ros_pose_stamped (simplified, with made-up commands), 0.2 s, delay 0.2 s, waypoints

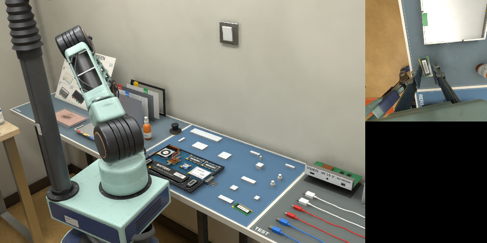R 405 379 802, 0 0 -100, 100 0 0, 29. Base. Camera -665 -659 1655, 75 49 -45, 52 -85 -6
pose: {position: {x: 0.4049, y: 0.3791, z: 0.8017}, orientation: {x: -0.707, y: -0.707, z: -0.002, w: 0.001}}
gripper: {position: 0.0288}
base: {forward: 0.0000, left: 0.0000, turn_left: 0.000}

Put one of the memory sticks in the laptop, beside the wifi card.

pose: {position: {x: 0.4059, y: 0.3781, z: 0.7987}, orientation: {x: -0.706, y: -0.708, z: -0.002, w: -0.004}}
gripper: {position: 0.0230}
base: {forward: 0.0002, left: -0.0005, turn_left: 0.000}
